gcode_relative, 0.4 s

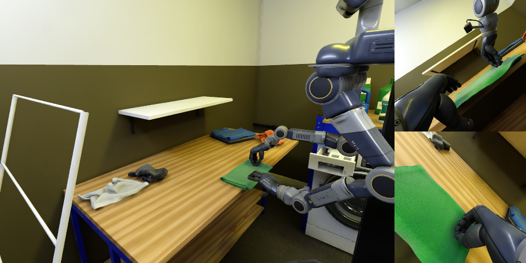R 446 -102 824, 4 1 -100, 97 24 4, 0, tips 15 42 123, 21 54 125, 4 53 125, -13 50 122, -27 51 110. L 331 108 822, 74 -21 -65, -62 17 -76, 80, tips 15 1 124, 21 -95 126, 4 -94 126, -13 -95 121, -27 -96 107. Base. Camera -42 958 1354, 64 -72 -28, -75 -66 -3

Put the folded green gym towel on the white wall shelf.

T1 G91 G1 X0.3 Y0.0 Z-0.2
T2 G91 G1 X45.4 Y0.5 Z-5.4
